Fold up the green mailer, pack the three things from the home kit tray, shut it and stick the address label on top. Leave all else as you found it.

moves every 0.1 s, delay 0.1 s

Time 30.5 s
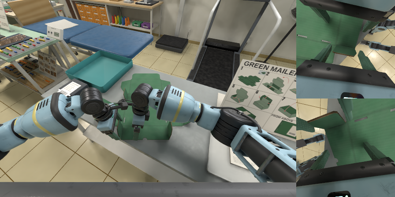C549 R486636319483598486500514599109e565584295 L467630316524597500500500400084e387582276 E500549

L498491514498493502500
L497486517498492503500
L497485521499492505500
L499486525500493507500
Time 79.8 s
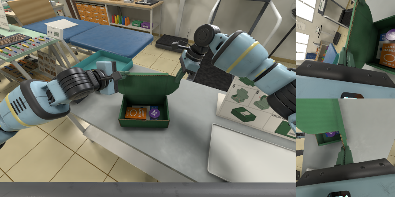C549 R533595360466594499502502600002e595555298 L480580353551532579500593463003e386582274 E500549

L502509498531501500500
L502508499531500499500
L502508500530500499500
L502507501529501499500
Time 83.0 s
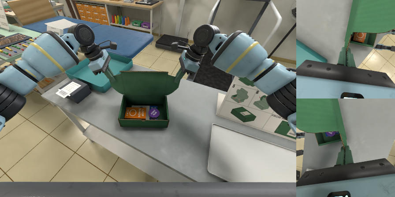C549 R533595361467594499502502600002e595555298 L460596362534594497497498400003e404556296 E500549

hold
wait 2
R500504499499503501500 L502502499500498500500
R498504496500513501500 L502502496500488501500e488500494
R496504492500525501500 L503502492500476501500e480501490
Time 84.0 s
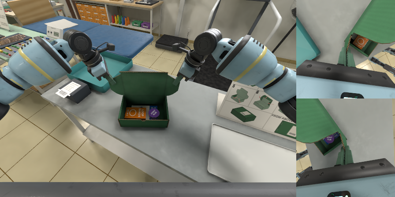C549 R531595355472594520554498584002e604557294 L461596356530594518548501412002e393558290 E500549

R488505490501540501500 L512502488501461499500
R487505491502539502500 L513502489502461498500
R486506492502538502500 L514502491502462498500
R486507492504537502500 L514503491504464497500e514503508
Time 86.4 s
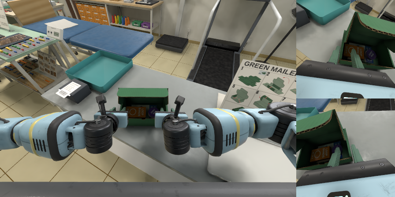C549 R522610326502564577600500497035e599572291 L468610327502564577600500497035e388572281 E500549

R526500493488500500500 L474500495487500500500
R511500498495500500500 L489499498
L498501500
hold
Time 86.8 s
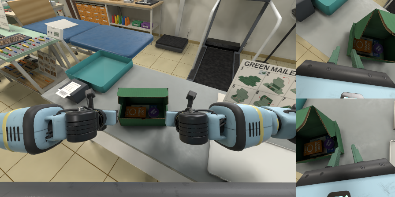C549 R530610324502575567600500497035e607570288 L459610325502574567600500497035e381568277 E500549

R500498501500499500510 L500500501500501500507
R504487506494490494500 L497499507495511505500
R509473514486478487521 L492498515489525511511
R512465519481472483500 L489496521487532514500
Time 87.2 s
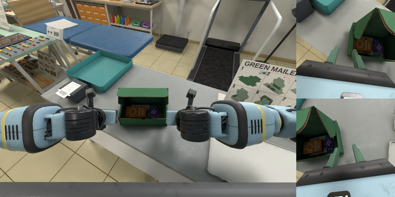C549 R531608325501577564600496503045e608567289 L459610326504576564599503490042e380566277 E500549

R512463519480470483514 L489496521486534514507
R504464517481468484500 L491497520486535514500
R495466515483466486517 L494498520487536513507
R485468513484465489500 L503502520489537509500e514487516
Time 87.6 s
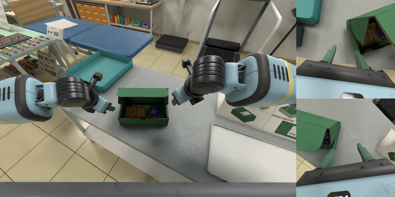C549 R535591333499593538581479555077e608547292 L454609336515591539576515437063e378554279 E500549

R478469512485464490517 L511506519490538504508
R472473511486464491500 L516508519491539502500
R468478511487466492505 L516510518492539502503
R457487510489472495500e448486517 L516517515493533501500
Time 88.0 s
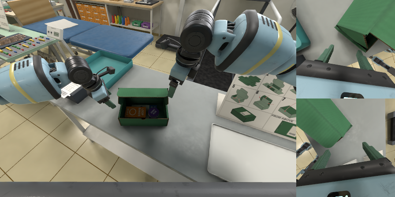C549 R525579339499599515539486591106e592538300 L459611344525596514529506404075e389554288 E500549

R446498509492479498505e441492515 L514525511495524501500
R439506508494483499500e436499511 L509525506498514501500
R438508508495485499500e433501505 L504517503
R457519505497490500500e454508502 L502511499
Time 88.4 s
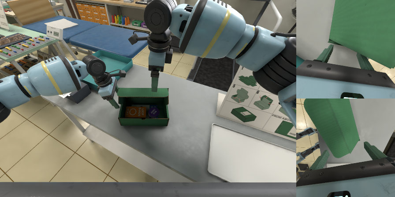C549 R501578342500600502508498600110e564536304 L464620348526597500498500400075e397558292 E500549

R483531502499496500500e484516501
R500536498e503520501 L501502500
R502536493e508520501
R500534491e509518500 L500502500500500500500
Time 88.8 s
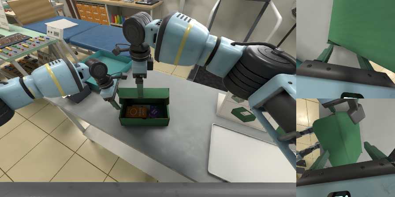C549 R493588342501600499501501600110e560541305 L464621348526597500498500400075e398558292 E500549

R500535490500500500494
R500532493
R500531496501500500485
R500526500
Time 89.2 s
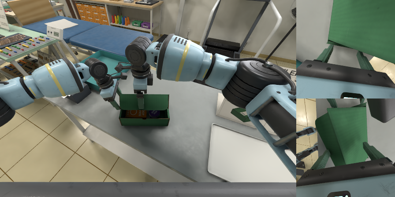C549 R493604338500600499501501600098e563551305 L464621349526596499498500400075e398558293 E500549

R501519502500500500490
R501513504
R501510505
R501512503
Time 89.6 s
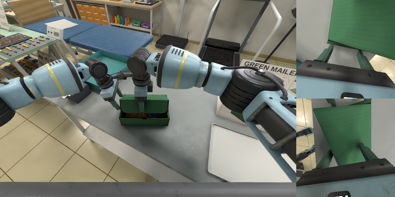C549 R493610339500600500501500600083e563554305 L464621349526596500498500400074e398559293 E500549

R501513501500501500506
R500515498
R500515497499500500515
R501515495
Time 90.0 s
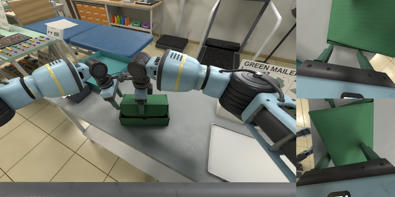C549 R493614338500600502502498600096e563556304 L464621349526596499498500400075e398559293 E500549

R501514494
R501513494
R501513496
R501512499e498503499
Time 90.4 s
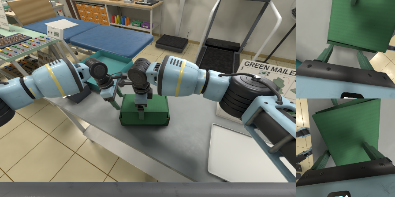C549 R493618336500600502501498600104e564558304 L465622349526596500498500400075e398559293 E500549

R501509499497500500497e498501500 L500500500
R501493497 L497488500
R500477493 L494472501
R500475495 L495472501
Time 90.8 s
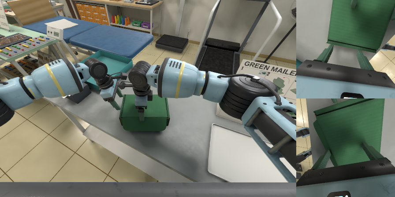C549 R494617335500600501501499600101e565556304 L464618348526597500498500400075e396556292 E500549

R500488497 L498488499
hold
hold
R502493489509500499510 L505512499500499500500
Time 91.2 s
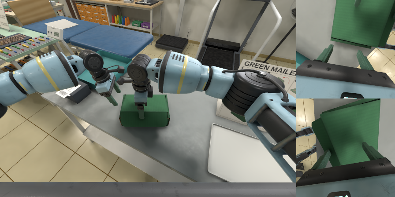C549 R494613334500600500501500600101e565555304 L463613348526597500498500400075e396555292 E500549

R505487477519499499500 L509522498e507507503
R505492471525499499500 L509523498
R502503471526500500500 L506516500
R500513479523500500500 L502511499
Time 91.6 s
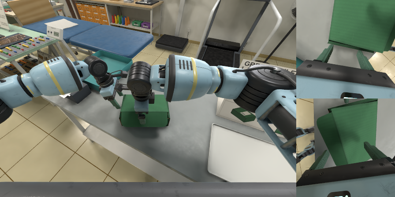C549 R495609326501597524500476597110e571552304 L465620348526597500499500400075e398557293 E500549

R499518491519500500500
R499514506511500500500e495503500
R500506518
R501498527497500500500
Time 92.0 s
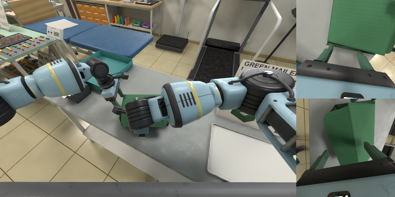C549 R495615322500587549501451587110e571554304 L466621348527596499499500400074e398558293 E500549

R501496528492500500500
R500495530487500500500
R500498529484500500490
R500501524482500500500
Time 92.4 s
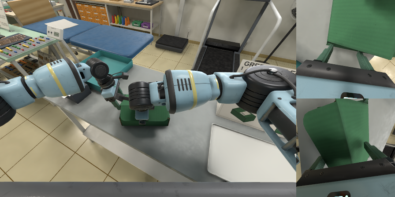C549 R495614333501592540500460592110e571552304 L466621348527596499499500400075e398558293 E500549

R500504516482500501476
R500507505481500501500
R500513494479500500500
R501515492482500500500
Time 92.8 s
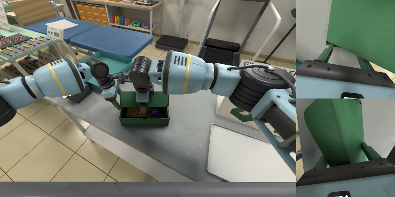C549 R495611342500598520500480598097e567552305 L466621349527596500499500400075e398558294 E500549

hold
R501516493
hold
R501516493486500500500
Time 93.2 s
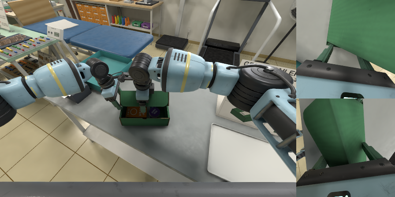C549 R495610342500598518500482598098e567552305 L466621349527596499500499400075e398558294 E500549

hold
R501514493486500500513
R500507491491500500500
R500496491496500500500e504495500
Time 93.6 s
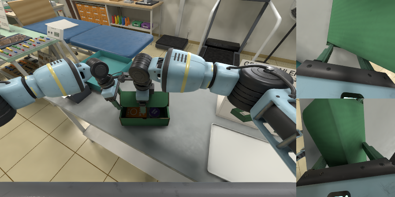C549 R495611341500599516500484599108e567551305 L466621348527596499500499400075e398558293 E500549

R500477488499500500500e505484501
R500467482497501500500
R500463483492500500500
R500461490489500500500
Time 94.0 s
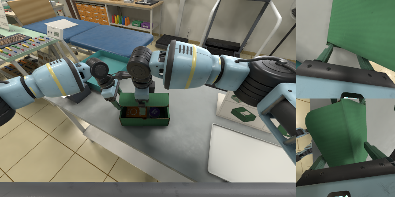C549 R495599334500599513500487599110e569545305 L466621348527596499500500400075e398558293 E500549

R500462502489500500500
R500467511491500500500
R500479511495500500500
R499493504498500500500
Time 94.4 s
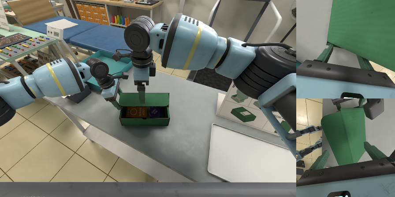C549 R495585336500600501501499600110e566540305 L466621348527596499499500400075e398558293 E500549

R500500501
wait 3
R500502501
R500502502
hold
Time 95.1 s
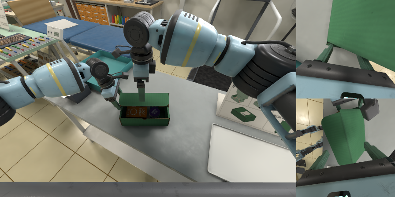C549 R495585336500600500501500600110e565539305 L466621348527596499499500400075e398558293 E500549

hold
hold
R500518504e501506500
R501534506500500500490e499515501
